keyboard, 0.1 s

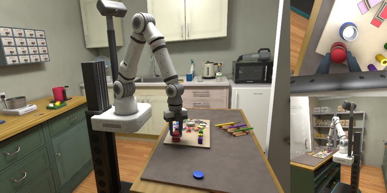R 129 417 876, -1 100 0, 98 1 21, 37. Base. Camera 486, -2 24 97, 100 7 0

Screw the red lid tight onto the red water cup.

> a1 f1 w1 e11 x8
